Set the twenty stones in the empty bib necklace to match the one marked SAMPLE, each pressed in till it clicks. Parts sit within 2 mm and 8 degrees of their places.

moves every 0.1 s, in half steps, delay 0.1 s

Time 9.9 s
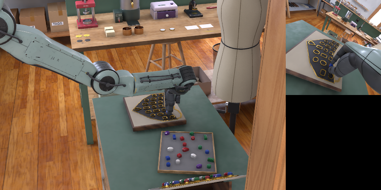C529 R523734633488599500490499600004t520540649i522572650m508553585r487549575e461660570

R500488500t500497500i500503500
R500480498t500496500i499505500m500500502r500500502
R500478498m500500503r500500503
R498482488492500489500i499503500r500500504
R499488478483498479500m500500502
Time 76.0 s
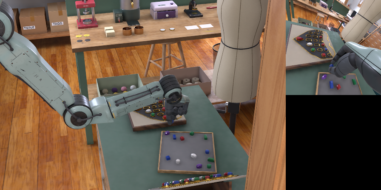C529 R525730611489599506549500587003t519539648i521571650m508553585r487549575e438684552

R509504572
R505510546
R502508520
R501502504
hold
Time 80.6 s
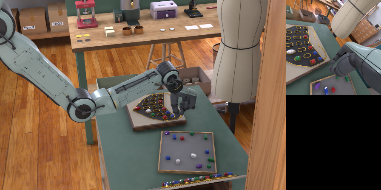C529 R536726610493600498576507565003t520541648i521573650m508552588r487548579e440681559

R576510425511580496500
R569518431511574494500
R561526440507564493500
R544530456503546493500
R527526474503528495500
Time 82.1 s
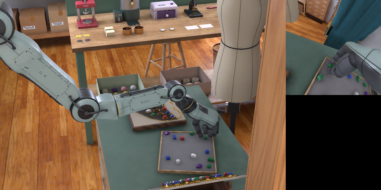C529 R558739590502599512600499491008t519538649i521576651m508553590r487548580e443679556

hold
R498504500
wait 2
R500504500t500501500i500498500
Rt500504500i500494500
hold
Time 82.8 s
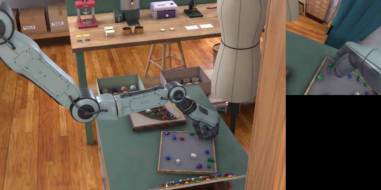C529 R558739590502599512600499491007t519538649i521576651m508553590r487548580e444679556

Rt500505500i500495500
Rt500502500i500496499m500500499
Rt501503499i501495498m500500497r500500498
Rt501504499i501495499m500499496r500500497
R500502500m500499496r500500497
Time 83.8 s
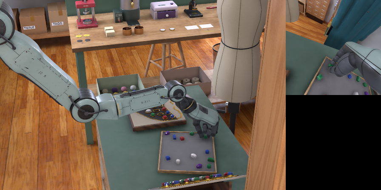C529 R558738590502599512600499491000t519541649i522568650m508552584r487549575e443680556

hold
R500488500
R496476503500496500500
R483476518500482500500
R465484536500464500500
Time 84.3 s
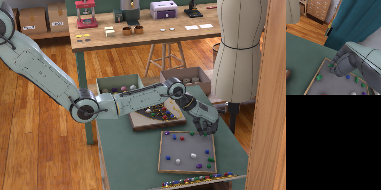C529 R557735591502599512600498494000t519541649i522568650m508552584r487549575e443680556

R450490553500446502500
R442492563500434502500
R437488570500428502500
R431480573500424502500
R430480576500422502500
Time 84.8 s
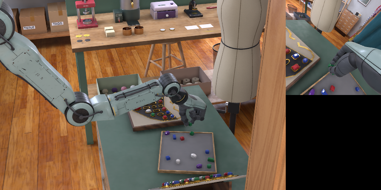C529 R541731607495599510587499549000t519541649i522568650m508552584r487549575e439683555

R427488580501420504500
R425494583501418504500
R427498580501418504500
R430500576501424504500
R435498571500430502500
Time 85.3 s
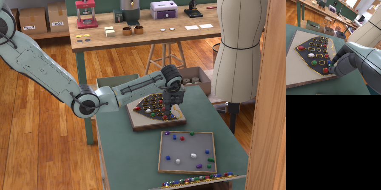C529 R521729628489599502529501596000t519541649i522568650m508552584r487549575e443678562

R446502556500444502500
R463508538500462502500
R480510521501478504500
R493504507
hold
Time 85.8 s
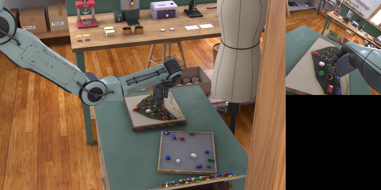C529 R510731639488599498491501600000t519541649i522568650m508552584r487549575e449671571

hold
R500506500502500500500
R500514500
R500516498502500500500
R502512500
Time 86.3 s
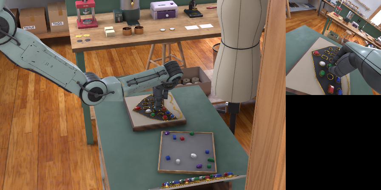C529 R510733639488599499491500600000t519541649i522568650m508552584r487549575e449671571

R502508500
R500504500
hold
hold
hold
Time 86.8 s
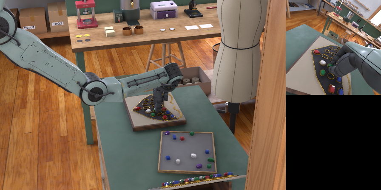C529 R510734639488599499491500600000t519541648i522568650m508552584r487549575e449671570

R500502500t501502500i500499500
Rt500499500i500499500
Ri500501500
R500500500t500499500
R500494500t500499500i500502500
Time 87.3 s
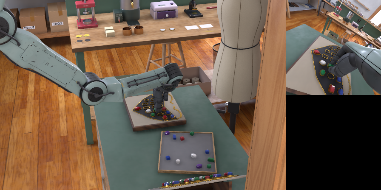C529 R510734639488599499491500600001t519540649i522569651m508552584r487549575e449671570

R500488498t500498500
R500480498t500495500i499505500
R499478496498500498500t500494500i499508500m500500503r500499502
R501482484489498486500t500496500r500499503
R500488471482498473500r500499504
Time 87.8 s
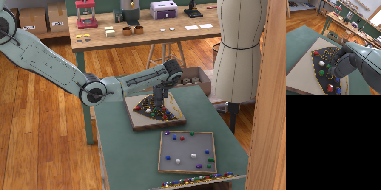C529 R510730638490599498491502600010t519535649i521575650m508552586r487549576e448672570

R498498478486498480500m500500503
R498510490t501500500
R502518498
R502520500500500500500
R500526498
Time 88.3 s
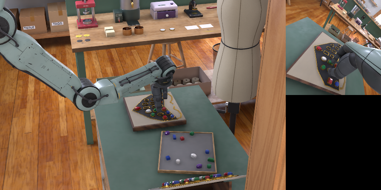C529 R511731634502600490490510599011t519534649i521577650m508552589r487548579e443676569

R500534498i499502500
R501534496
Ri499505501
Ri499506502
Ri498507502
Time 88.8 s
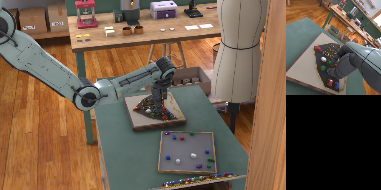C529 R511731635502600492490508599010t520534649i521573648m508552589r487548579e443676569

R500528492t500502500
R500514492t500501500i499506502
R501498494t500509498i500498500m500500499r500500499
R501482496t501519495i502485496m500500496r500500497
R503470493t502527491i504475491r500500496
R504474471500500500500t502519494i503482494m500500496
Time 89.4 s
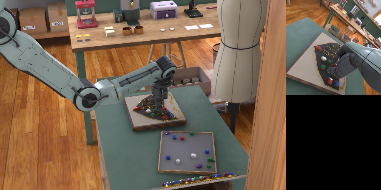C529 R511730634502600490490510599000t520543647i521572648m508552588r487548578e443676569

R509488443500498502500t499486504i498512504m500500503r500500503
R517498415503496505500t499485504i498513504m500500503
R524500397504496507500
R524502389504496507500m500500502
R522500387503496505500
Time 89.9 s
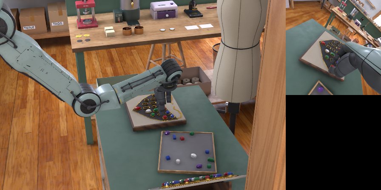C529 R514726617499600492488507599007t519538649i521575650m508552588r487548579e444678561

R520500390503496505500
R520500390502496508500
R522502389502496508500
R524504389501494506500
R524506389501494506500
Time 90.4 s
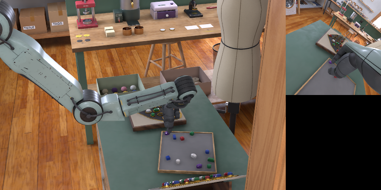C529 R520726586494600496484503599010t519536649i521577650m508552590r487548579e449677547

R521510392501496506500
R521518402501496506500
R518526417501496506500
R512528440
R507524464
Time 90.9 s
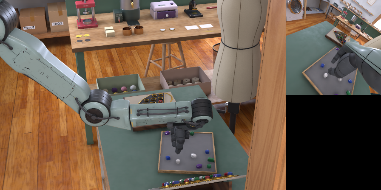C529 R526731558488599499479499598010t519536649i521577650m508552590r487548579e458669535

R503514483
R499504496500498500500
hold
hold
R502508502
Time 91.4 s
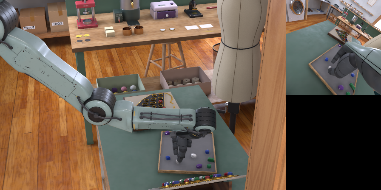C529 R527734553488599499478498598010t519536649i521577650m508552590r487548579e461667532

R500516502
R500520502
R500520500
R500516500
R500512500
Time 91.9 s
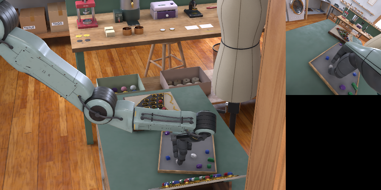C529 R527738553488599499478498598010t519536649i521577650m508552590r487548579e462666532

R500506500
hold
hold
Rt500504500i500497500
Rt500505500i500496500
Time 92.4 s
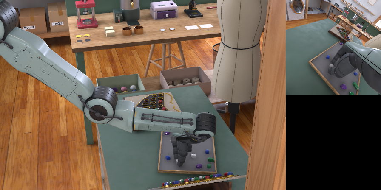C529 R527739553488599499478499598009t519536649i521577650m508552590r487548579e462665532

Rt500505500i500496500
Rt500503499m500500499
Rt500504499i500498499m500500497r500500498
Ri500498499m500500496r500500497
Ri500497499r500500497
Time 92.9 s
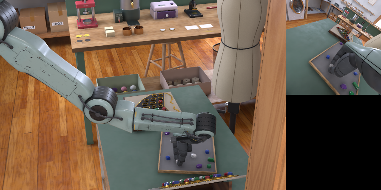C529 R527739553488599499478499598004t520540649i521572650m508552588r487548579e462666532

R498498502m500500497r500501497
R498494502
R500492500i500498500
R500492500
hold
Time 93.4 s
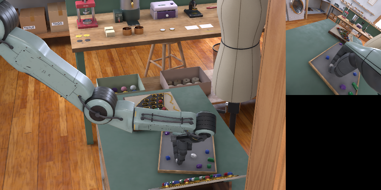C529 R527738553488599499478499598003t519540649i521572650m508553585r487549575e462666532

hold
hold
R500488500
R497476505
R492478530
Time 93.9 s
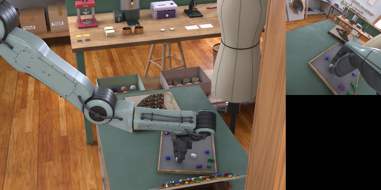C529 R527736553488599499478498598003t519540649i521572650m508552584r487549575e461666532

R488484562
R481492596
R478498619
R475502628
R475498628
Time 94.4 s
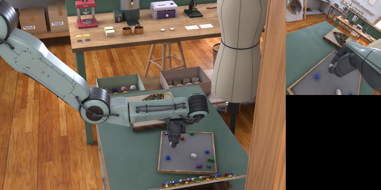C529 R522733577488599498478499598003t519540649i521572650m508552584r487549575e456672542

R473490626
R474482624
R477480625
R475484626
R475492628
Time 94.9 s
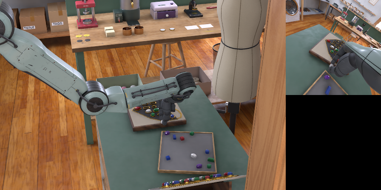C529 R515730612488599498478499598003t519540649i521572650m508552584r487549575e452673557

R477498625
R477500617
R480500602
R485504575
R491510547
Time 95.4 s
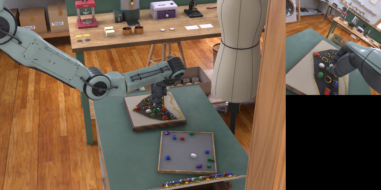C529 R508729643487599498478499598003t519540649i521572650m508552584r487549575e452667573

R498508521
hold
R502500500
hold
R500502500
R500508500
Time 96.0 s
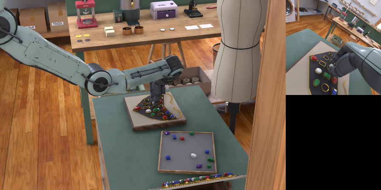C529 R508731647488599499478499598003t519540649i521572650m508552584r487549575e453665577

R500516498
R500514498
R500510500
R500506500
R500504500
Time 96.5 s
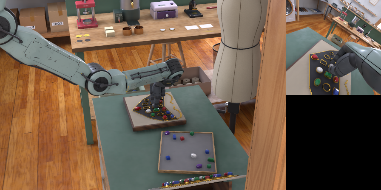C529 R508734647488599499478498598003t519540649i521572650m508552584r487549575e453665577

hold
R500502500t501503499
hold
hold
R500502500t500502500
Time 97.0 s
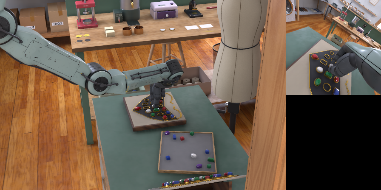C529 R508734647488599499478498598002t520541648i521572650m508552584r487549575e453665577

Rt500501500i500499500
Rt500499500i500501500
R500500500
R500494500t500499500i500501500
R500488500t500499500i500502500
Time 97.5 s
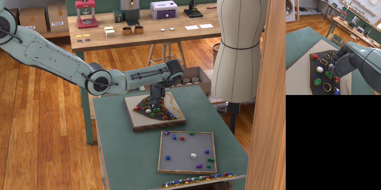C529 R508734647488599499478498598004t520539649i521573650m508552584r487549575e453665577

R500482500t500497500i499503500
R500478498498500498500t500496500i499505500m500500501r500500501
R501482487491500486500m500500503r500499503
R503488475485498475500i500502500r500499504
R501496475487498478500t500499500m500500503
